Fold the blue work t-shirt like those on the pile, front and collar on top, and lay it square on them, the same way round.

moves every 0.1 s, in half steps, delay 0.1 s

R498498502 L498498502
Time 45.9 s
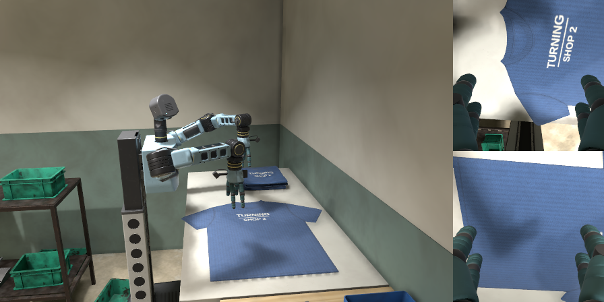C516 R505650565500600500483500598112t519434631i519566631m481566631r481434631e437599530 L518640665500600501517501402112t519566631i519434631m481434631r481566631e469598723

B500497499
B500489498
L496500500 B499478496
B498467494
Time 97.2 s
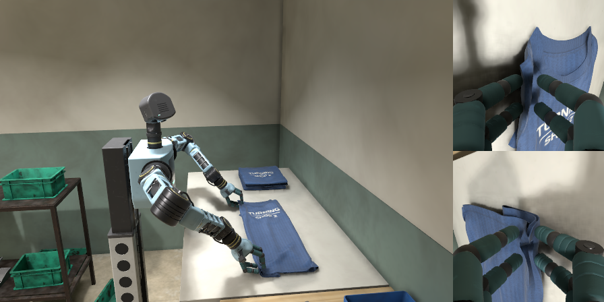C516 R526701522564576506424565493022t519480631i519518630m481518630r481482630e456613469 L512701668564577506576436507021t519520631i519482631m481482631r481518631e432625717

R496496500i500503500r500496500 L496496500t500502500i500497500m500496500
R492496500500500502500t500501500i500499500m500499500 L492496500m500501500
R488494499m500499500r500501500 L490494499500500502500m500501500r500499500
R482490497500500506500 L482490499500500506500t500499500
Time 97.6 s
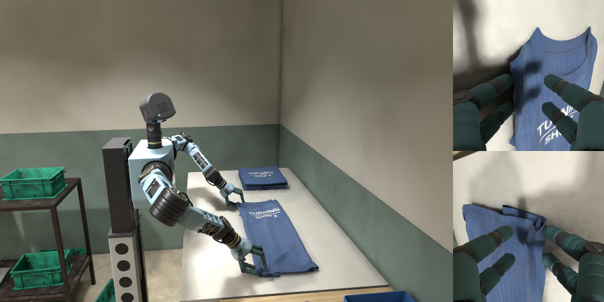C516 R526701522564577506424564493033t519475631i519525631m481524631r481476631e455613468 L511701668564577506576436507033t519525631i519475631m481475631r481524631e431625717

R476484497500500508500 L476486499499500510500
R470478494497500514500 L470478498499500514500
R468472496497500518500 L466472496499500518500
R468466496497500522500 L468466496499500522500
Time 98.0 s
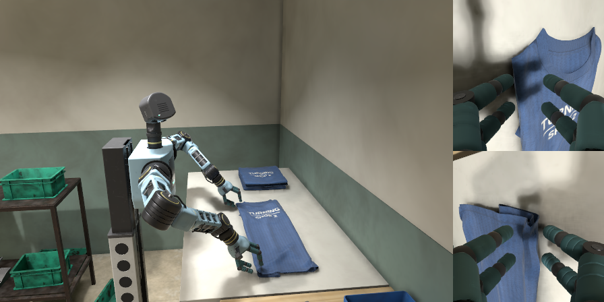C516 R521698521559580505420560492032t519476631i519524631m481524631r481476631e449615466 L507698668559581506580441508032t519524631i519476631m481476631r481524631e429624717

R470460498499500526500 L472460496497500524500
R474456501498498528500 L478456497497500526500
R480452499498498528500t500498500i500503500m500503500r500497500 L482452497496500528500t500503500i500498500m500497500r500503500
R488450499496500528500 L488450497496500528500
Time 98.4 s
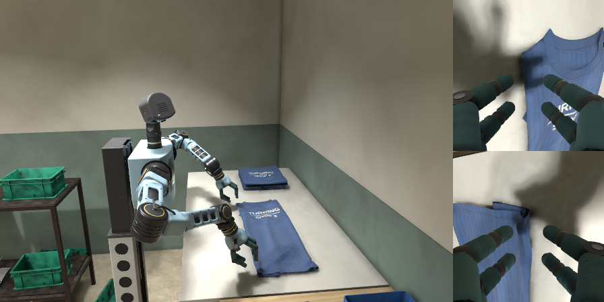C516 R517693521548587505413548492032t519476631i519524631m481524631r481476631e440624465 L502693668548587505587451509032t519524631i519476631m481476631r481523631e426621718

R494448498496500528500t500495500i500506500m500506500r500494500 L494448500496500528500t500505500i500495500m500495500r500506500
R498448498497500526500e543424512 L498448500499500526500t500504500i500495500m500496500
R500448500497500526500t500494500i500505500m500505500r500494500e539432514 L500448500499500526500t500505500i500495500m500495500r500505500
R500448500497500524500t500495500i500505500m500505500r500495500e537436518 L502448500499500524500t500505500i500495500m500495500r500505500
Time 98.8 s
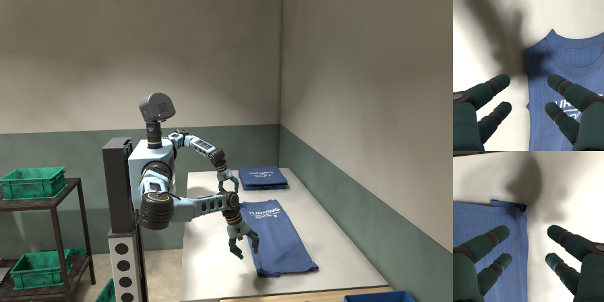C516 R515683521531595503406532490042t519471631i519529631m481529631r481471631e445615465 L501683667531595504594468509042t519529631i519471631m481471631r481529631e428619718

R500448500499500524500t500494500i500506500m500506500r500494500e533436520 L502450498497500524500t500505500i500495500m500495500r500505500
R502454500499500520500t500495500i500506500m500506500r500494500 L502456500497500520500t500505500i500494500m500494500r500506500
R502462500499500516500t500495500i500506500m500506500r500494500e519466513 L502462500497500516500t500505500i500494500m500495500r500505500e524480493
R502472500499500510500t500495500i500506500m500506500r500494500e515472513 L500472500499500512500t500506500i500494500m500494500r500506500
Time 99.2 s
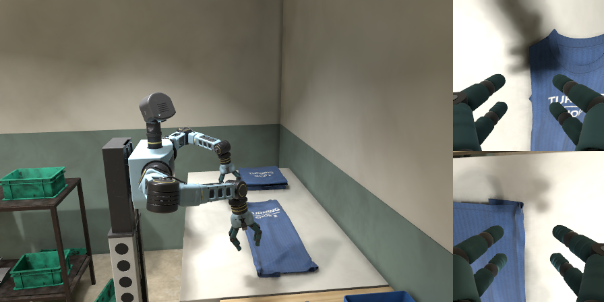C516 R515675521518598502402518490055t519464631i519535631m481535631r481465631e451604468 L501675667518598502598482510053t519535631i519466631m481465631r481534631e433617717

R500482500500500506500i500504500r500496500 L500482500
Li500497500
L498496500
hold
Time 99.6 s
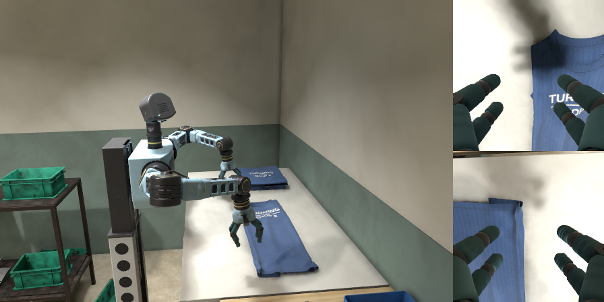C516 R516672521514599502402514490063t519460631i519539631m481540631r481460631e452601470 L501672667514599502599486510063t519540631i519461631m481461631r481539631e435614716

hold
Lr500501500
B501500500
B507500500
B519500500
B533500500
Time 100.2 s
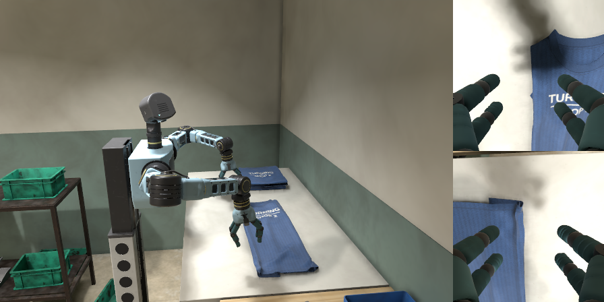C516 R516672521515599502402515490063t519460631i519540631m481540631r481460631e453601470 L501672667514599502598486510063t519540631i519460631m481461631r481540631e436614716

B543500500
B548500500
B548500501
B543500501
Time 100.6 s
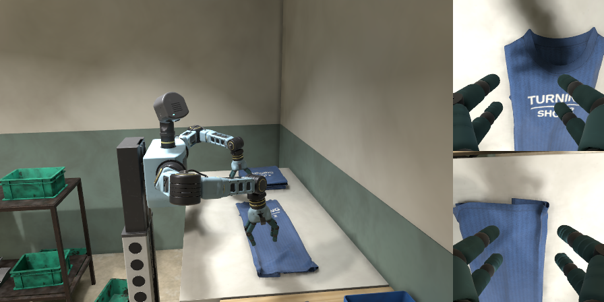C516 R533672523514599502402515490063t519460631i519540631m481540631r481460631e470601471 L519672669514599502599486510063t519540631i519460631m481461631r481540631e453614718

R490496499 B534500500
B522500500
B509500500
hold
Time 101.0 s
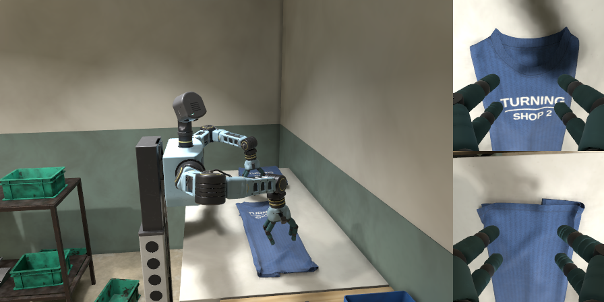C516 R548672524514599502402514490063t519460631i519540631m481540631r481460631e484601473 L533672671514599502599486510063t519540631i519460631m481461631r481540631e467614719

hold
hold
hold
hold
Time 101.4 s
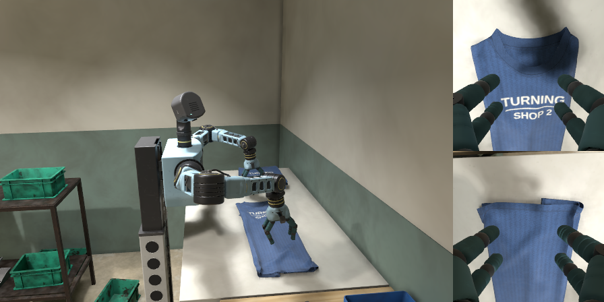C516 R547671524515599502402515490063t519460631i519540631m481540631r481460631e485601473 L533671670515599502598485510063t519540631i519460631m481461631r481540631e467614719

hold
hold
hold
hold
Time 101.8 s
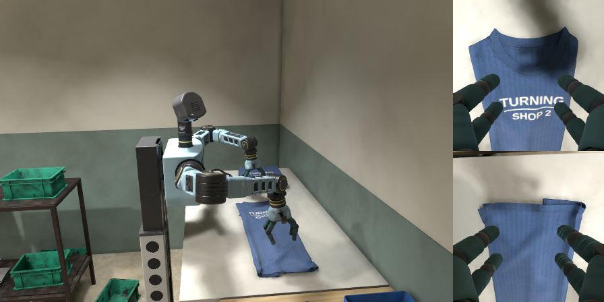C516 R548672524514599502402514490063t519460631i519540631m481540631r481460631e485601473 L534672671514599502598486510063t519540631i519460631m481461631r481540631e468614719

R498500494502502500500
R499502488504504500500
R495504480506506500500e481518489
R491506473508506500500e473522486
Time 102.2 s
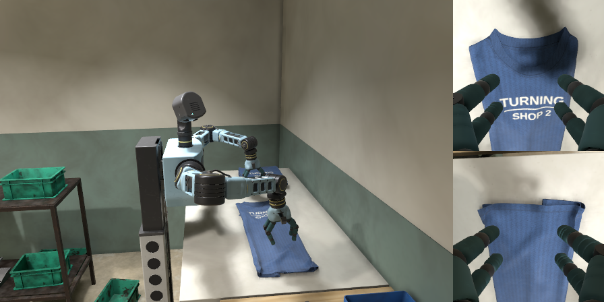C516 R548672524514599502401514491063t519460631i519540631m481540631r481460631e484602472 L534672671514599502598486510063t519540631i519460631m481461631r481540631e468614719

R489512473512506501500e469538484
R489518481518506503500e467554482
R488526495524502503500e469570486
R487530515528496506500e476580491
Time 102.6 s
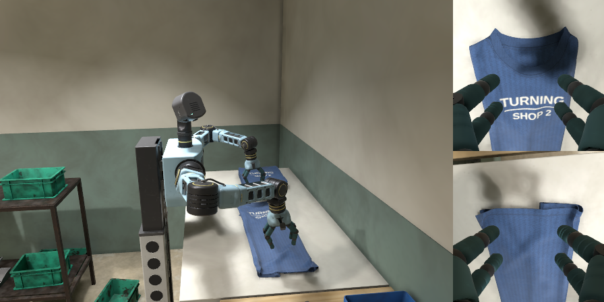C516 R547674520514599509401514496063t519460631i519540631m481540631r481460631e478609469 L533672671514599502598486510063t519540631i519460631m481461631r481540631e468614719

R487534545532488504500e492594500 Le502502500
R490536576534480504500e508604508
R492530610536468502500e531612524
R492520644536456500500e556610539
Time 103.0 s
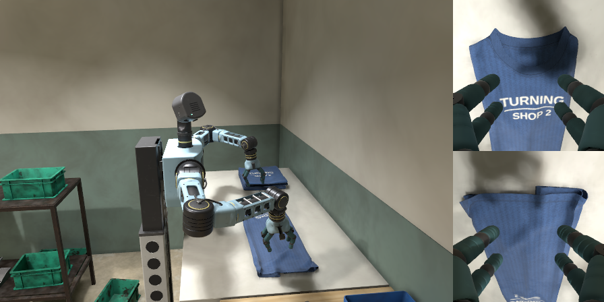C516 R546679524511596525401513495063t519460631i519540631m481540631r481460631e476624468 L533672670514599502598486510063t519540631i519460631m481461631r481540631e468615719

R490506670532444498500e579598555
R483492687526434493500e602576570
R471480695521424487500e616550583
R457470690513418483500e623524593
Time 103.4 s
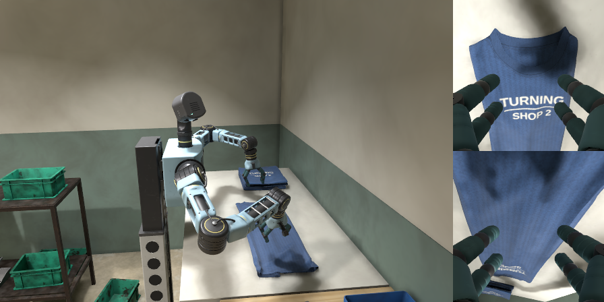C516 R544682554499588547407517466063t519460631i519540631m481540631r481460631e488642477 L534672670514599502598486510063t519540631i519460631m481461631r481540631e468614719

R446468673503414478500e623496599
R437472651493414476500e618470603
R435480623484416471500e608448604
R439490593476422469500e594432603
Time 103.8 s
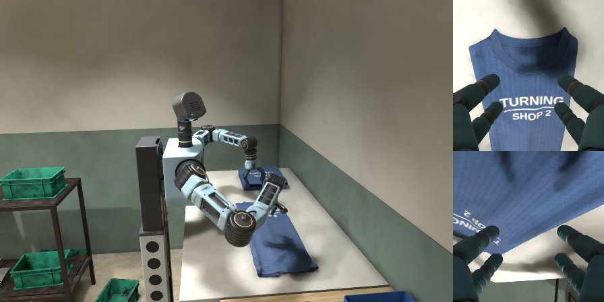C516 R536677585484588545438527426063t519460631i519540631m481540631r481460631e510644494 L534672671514599502598486510063t519540631i519460631m481461631r481540631e468614719

R450498563472430468500e577420596
R462506538468438468500e559418587
R475510519468446470500e544420577
R486510505470456472500e530428566
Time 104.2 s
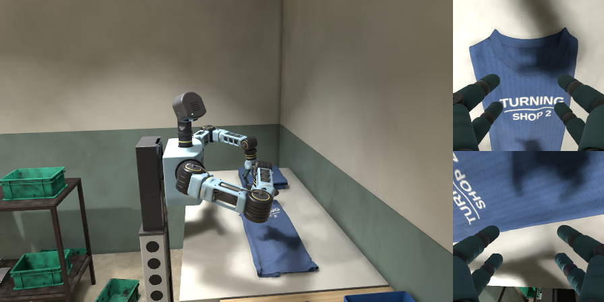C516 R527677599486596522482520404063t519460631i519540631m481540631r481460631e525631511 L533672671514599502598486510063t519540631i519460631m481461631r481540631e468614719

R494508498473466478500e519442549
R498506494479476483500e512452539
R498504494487486489500
R498502494492492494500
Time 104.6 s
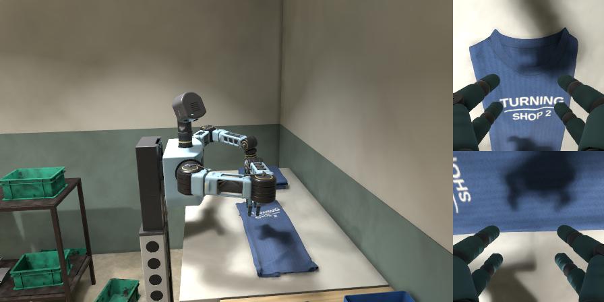C516 R526679599497600503507503400063t519460631i519540631m481540631r481460631e529620521 L533672671514599502598486510063t519540631i519460631m481461631r481540631e468614719

hold
hold
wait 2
Rt500498500i500502500m500502500r500498500 L500498496500502500500t500502500i500497500m500497500r500503500
R498500498t500496500i500504500m500504500r500496500 L504498492500504500500t500504500i500496500m500495500r500504500
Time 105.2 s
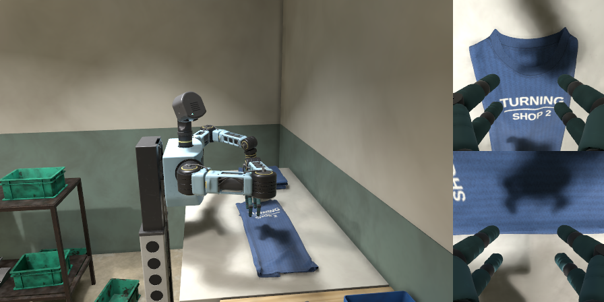C516 R526679598500600499510499401063t519460631i519540631m481540631r481460631e529618522 L533672671514599502598486510063t519540631i519460631m481461631r481540631e467614719

R498502498t500496500i500504500 L507498488500508500500i500496500
R498504498 L511498485502510500500
R498504498 L515498481502514502500
R498506498 L517498475502518502500
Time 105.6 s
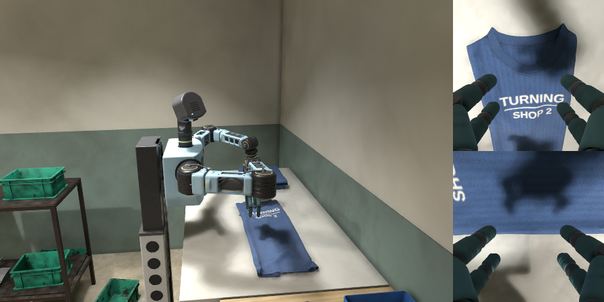C516 R526680598500600499510499401070t519456631i519543631m481543631r481457631e529618522 L535672669514599501599486506071t519544631i519457631m481456631r481543631e469614719

R498506498 L522498471502522502500
R498508498 L526496465502526500500
R498508498 L530496460502530502500
R498510498 L535496454502534502500
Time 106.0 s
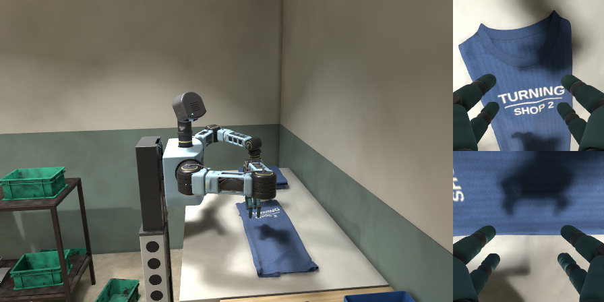C516 R526681598500600499510499401071t519456631i519543631m481544631r481457631e529619522 L539672665513599501599487493071t519544631i519456631m481456631r481543631e476613717

R498512498 L537498450502536502500
R498512498 L537498446502538502500
R498512498 L535500444502538502500
R498512498 L535500444502540502500
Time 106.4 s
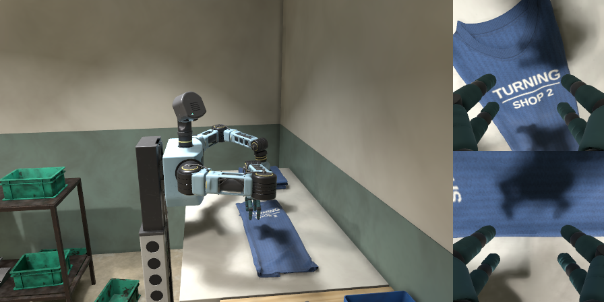C516 R526683598500600499510499401071t519456631i519543631m481544631r481457631e529620523 L544671658511599500596489475071t519544631i519456631m481456631r481543631e486612711

R498512498 L535502444502540502500e552492461
R498512498 L533502442502540502500
R498512498 L531504442502540502500
R498512498502500500500 L531504442502540500500
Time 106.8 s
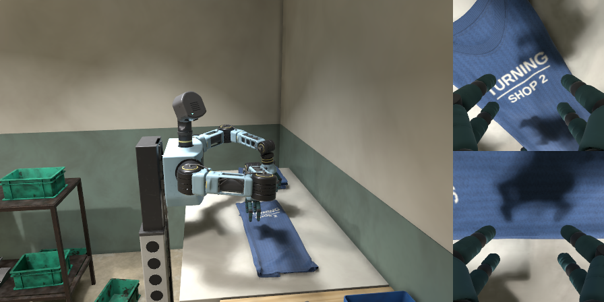C516 R526685598500600499510499401071t519456631i519543631m481544631r481457631e529620523 L552672647508600499586492450071t519544631i519456631m481456631r481543631e496611704

R498512500 L529506442502540500500
R498512500 L527508439502540502500
R498512500 L525510439502540502500
R498512498 L525510439502538502500
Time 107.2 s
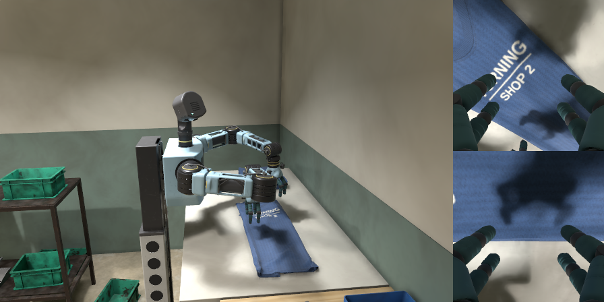C516 R526688598500600500510500401071t519456631i519543631m481544631r481457631e529622523 L557673637506600499571495430071t519544631i519456631m481456631r481543631e504611695

R498512498 L523512439502538502500
R498512498 L521514439502540502500
R498512500 L521516439502540502500
R498512500 L519518439502540500500
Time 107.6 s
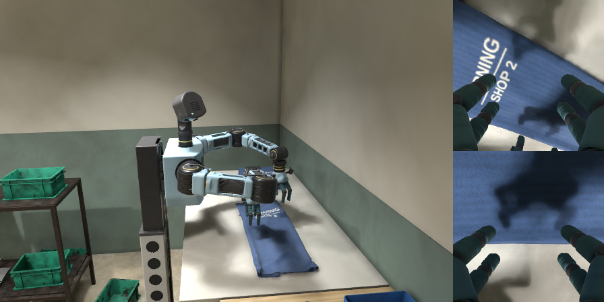C516 R526690598500600500510500401071t519456631i519543631m481544631r481457631e529623523 L562676626503600499553497415071t519544631i519456631m481456631r481543631e511613685

R498512500 L517522441502540502500
R498512500 L515526443502540502500
R498512500 L513530443502540502500
R498512500 L513534447500538500500
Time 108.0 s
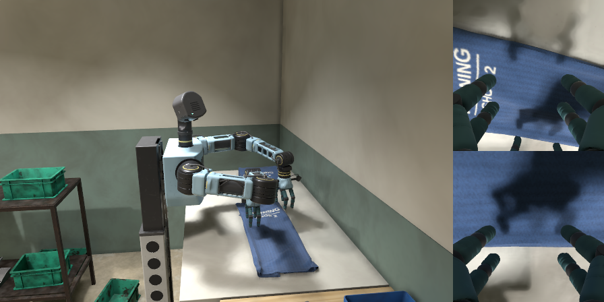C516 R526692598500600500510500401071t519456631i519543631m481544631r481457631e529624523 L565679616501600500530499405071t519544631i519456631m481456631r481543631e516616674

R498510500 L511538451500530500500
R498510500 L508540456500520500500
R498510500 L504542464
R498510500 L501540474
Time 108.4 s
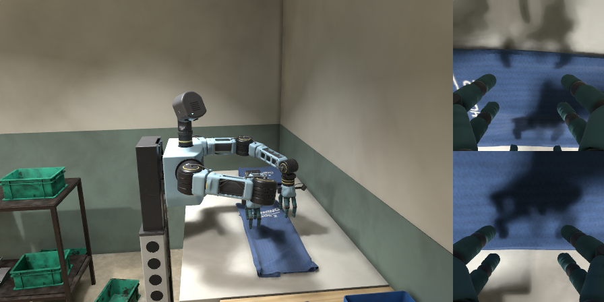C516 R526694598500600500510500401071t519456631i519543631m481544631r481457631e529625523 L568686607500600500511500401071t519544631i519456631m481456631r481543631e518620664

R498508500 L499538482
R498506500500502498500 L499532488
R498504500 L498528494
R498504500 L498522496
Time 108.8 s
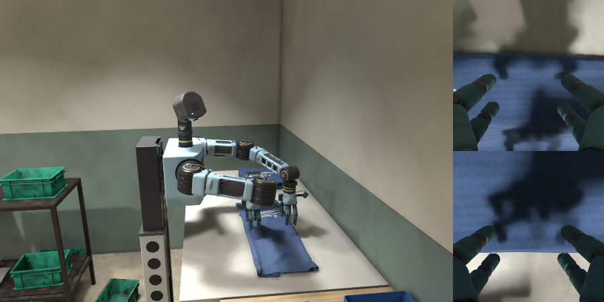C516 R526696598500600500510500401071t519456631i519543631m481544631r481457631e529626523 L568693603499600500510500401071t519544631i519456631m481456631r481543631e519623659

L498516498
L498510500
L498506502
hold
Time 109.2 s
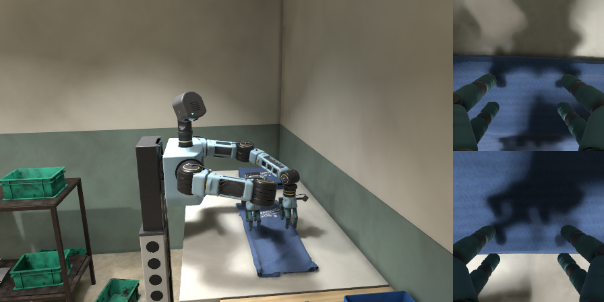C516 R526697598500600500509500400071t519456631i519543631m481544631r481457631e529626523 L568696602500600500510500401071t519544631i519456631m481456631r481543631e518625658

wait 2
R498500500 L498498500
hold
R498502500 L498500500
R498504502 L498504500
R498508502 L496508502
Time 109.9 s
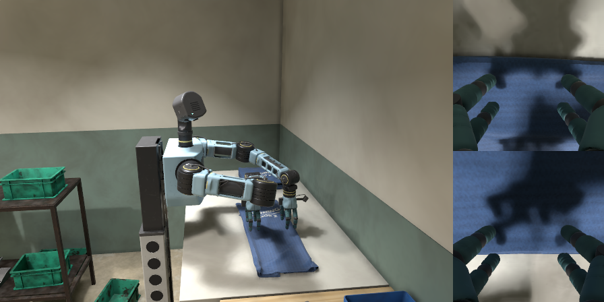C516 R526697598500600500509500400071t519456631i519543631m481544631r481457631e529626523 L568697602500600500510500401071t519544631i519456631m481456631r481543631e518625658

R496512500 L496510502
R496514500500498500500 L496512502
R496514500 L496512502
R498514500 L496512500
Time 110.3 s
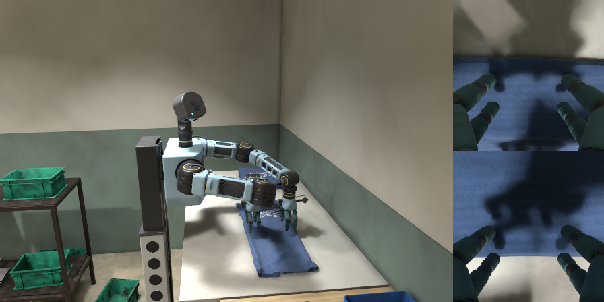C516 R526698598500600500510500400071t519456631i519543631m481544631r481457631e529627524 L568698602500600500510500401071t519544631i519456631m481456631r481543631e518626658

R498514500 L496512500
R498512500 L498512500
R498510502 L498510502
R498508502500500500500 L498506502
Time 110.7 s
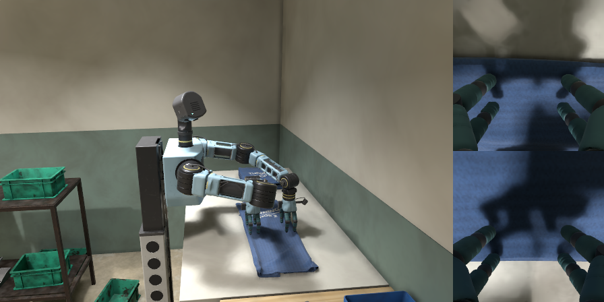C516 R526701598500600500510500401071t519456631i519543631m481544631r481457631e529628524 L568701602500600500510500401071t519544631i519456631m481456631r481543631e518627658

hold
L496500500
hold
hold
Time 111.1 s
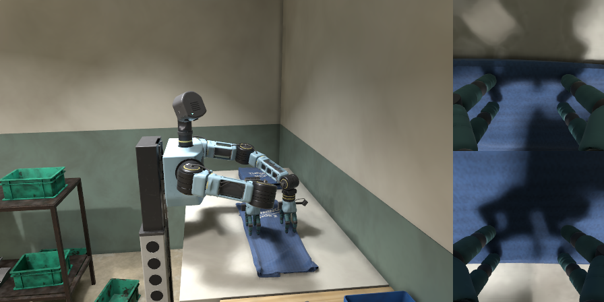C516 R526702598500600500510500401071t519456631i519543631m481544631r481457631e529629524 L568702602500600500510500401071t519544631i519456631m481456631r481543631e518628658

hold
R498500500 L498500502
R498502500 L498502502
R498504500 L498504500
R498506500 L498504500
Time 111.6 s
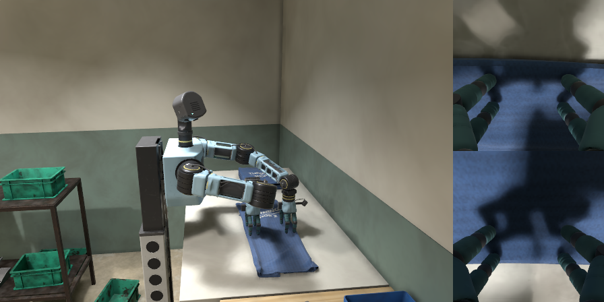C516 R526703598500600500510500401071t519456631i519543631m481544631r481457631e529629524 L568703602500600500510500401071t519544631i519456631m481456631r481543631e518628658

R498506500 L498504500
R498506500 L498504500
R498504500 L498506500
R498504500
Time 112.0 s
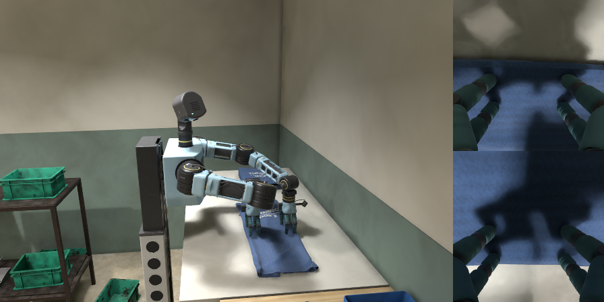C516 R526704598500600500510500401071t519456631i519543631m481544631r481457631e529629524 L568703602500600500510500401071t519544631i519456631m481456631r481543631e518628657

R498504500 L498504500
R498506500 L498504500
R498506500
R498506500 L498502502
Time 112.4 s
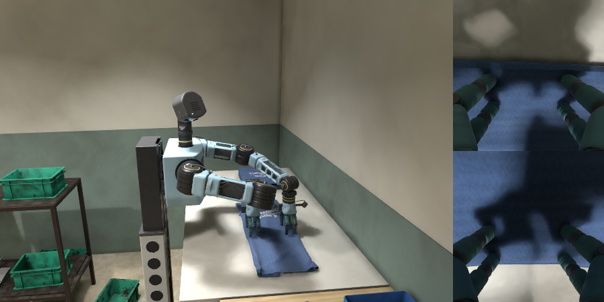C516 R526705598500600500510500401071t519456631i519543631m481544631r481457631e529630524 L568704602500600500510500401071t519544631i519456631m481456631r481543631e518629657

R498506500 L496502502
Rr500499500
L498502500
R498502500i500501500 L498502500
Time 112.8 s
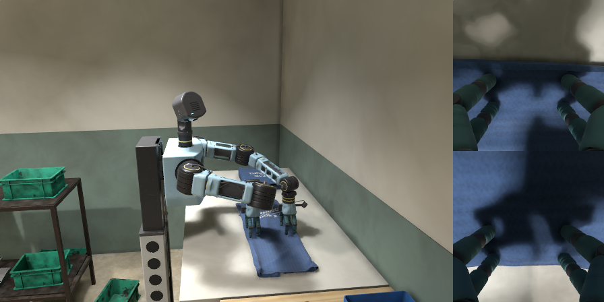C516 R526705598500600500510500401071t519456631i519543631m481544631r481456631e529630525 L568705602500600500510500401071t519544631i519456631m481456631r481544631e518629657

L498502500
Lr500501500
hold
Rr500499501
Ri500501501m500500501 Lt499501500
hold
L498502500
R498504500 Lt500500499m500500499
Rt499500500 L498504500
Rr500498500 Li500499500
Lr500501499
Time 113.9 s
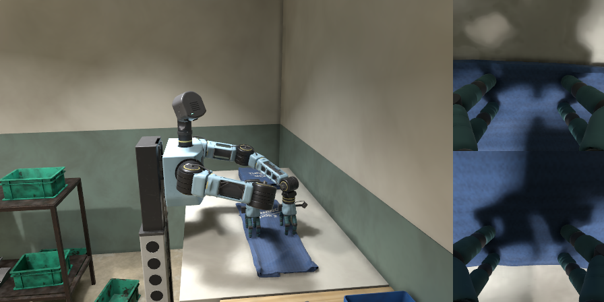C516 R525705598500600500510500401072t518456631i519544632m481544632r481456632e529630525 L568705602500600500510500401072t518544630i519456631m481456630r481544631e518629657

Ri500502499r500498499
R498502500m500501499 Lt500501501
Lm500500501r500502500
R498504500t501505500i500494500m500495500r500506500 Lt500496501i500504500m500506501r500495501
Rt501515499i500478498m500479498r500521498 L498504502t500490500i500513500m500514500r500486500
Rt500523497i500465494m500466494r500534494 Lt500483499i500523498m500524498r500476498
Rt500521497i500470494 Lt500481497i500526496m500527495r500473495
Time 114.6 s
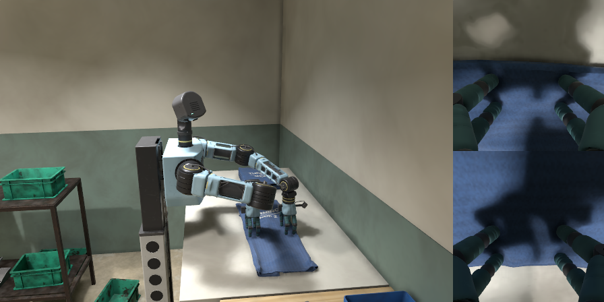C516 R525705598500600500510500401053t519465631i519534631m481534631r481466630e529630525 L568705602500600500510500401060t518538631i519462631m481462631r481537631e518629657

Rt500511498i500484496m500484496r500516496 L498504500t500485497i500520496m500521496
Rt500496501i500505501m500505501r500496501 Lt500489499i500511498m500512498r500489498
Rt500485502i500520504m500520504r500481504 Lt500495500i500503500m500504500r500496500
Rt500483503i500524504m500523504r500477504 Lt500498501i500499501m500500501r500500501
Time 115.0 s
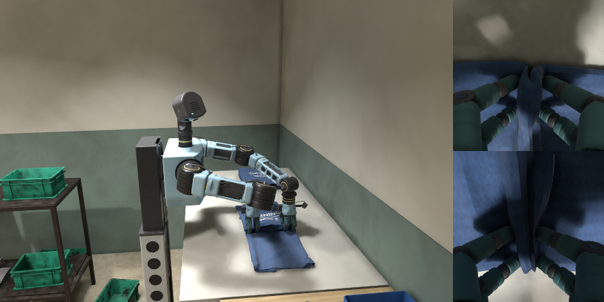C516 R525706598500600500510500401020t519478628i519515627m481515627r481484627e529630525 L568705602500600500510500401022t518521629i519483628m481483628r481517627e518630657

Rt500485502i500522503m500521503r500478503 L498504502i500498502m500499502r500501502
Rt500489501i500518501m500516501r500483501 Lt500500501i500497502m500499502r500502502
Ri500513500m500512500r500488500 Lm500498502
Ri500509500r500492500 L498504502i500497501r500502501
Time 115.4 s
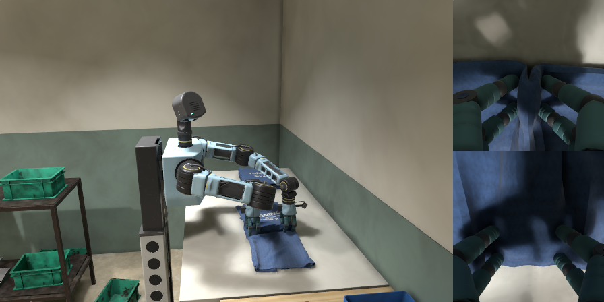C516 R525705598500600500510500401065t519459631i519540631m481540631r481459631e529630524 L568705602500600500510500401022t518520630i519482629m481483629r481518629e518629657

Rt500504500i500493500m500493500r500506500 Lt500502501i500496501m500496501r500503501
Rt500517498i500473496m500473496r500527496 Lt500507501i500491501m500491501r500509501
Rt500528494i500457488m500458488r500543488 L500504502t500513501i500485501m500484501r500515501
Rt500530491i500457484m500458484r500543484 Lt500514501i500485501m500484501r500516501
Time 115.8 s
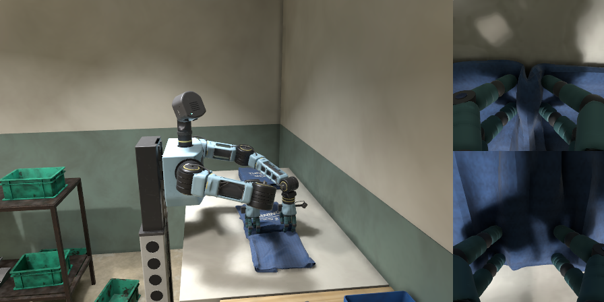C516 R525705598500600500510500401056t519464631i519536631m481536631r481464631e529630525 L568705602500600500510500401026t518521630i519479630m481480630r481520630e518629657

Rt500520494i500473490m500474490r500526490 Lt500513501i500486501m500485501r500515501
Rt500508500i500493500m500491499r500509499 L498504500t501510500i500489500m500488500r500512500
R498502500t500503502i500499502m500496501r500504501 Lt501507500i500492500m500490500r500510500
R498504500t500501502i500501503m500499502r500502502 Li500494500
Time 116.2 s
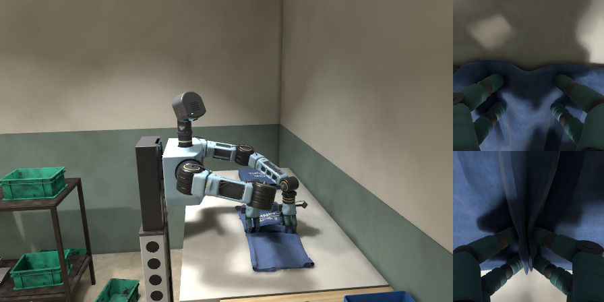C516 R525705598500600500510500401008t519485628i519509626m481511626r481488627e529630525 L568705602500600500510500401058t519537631i519463631m481464631r481536631e518629657

Ri500501502m500500501r500501501 L498502502t500501500i500499501m500499501r500501501
Rt500500501i500502502m500501502r500500501 Lt500493500i500511500m500512500r500488500
Ri500502502m500501502r500499501 L498504502t500484498i500524496m500525496r500475496
Rt500499501i500503502m500502502r500498502 Lt500477495i500535490m500535490r500465490
